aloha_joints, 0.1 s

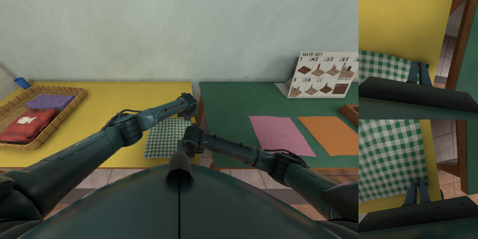R joints 36 22 -71 106 33 -94 72, 367 -47 19, 15 0 -99, 0 -100 0, 9. L joints 60 -9 -77 38 43 -63 52, 596 -46 20, 34 -2 -94, -2 -100 1, 6. Torso joints 443. Base. Head 0 50. Camera 107 0 587, 64 0 -77, 0 -100 0
[1.052, -0.163, -1.349, 0.659, 0.745, -1.106, 0.907, 0.06, 0.634, 0.386, -1.238, 1.847, 0.578, -1.636, 1.249, 0.08, 0.443, 0.000, 0.000, 0.000, 0.000, 0.871]

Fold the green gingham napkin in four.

[1.051, -0.159, -1.348, 0.663, 0.744, -1.104, 0.908, 0.26, 0.637, 0.369, -1.240, 1.833, 0.573, -1.639, 1.251, 0.26, 0.444, 0.000, 0.000, 0.000, 0.000, 0.869]
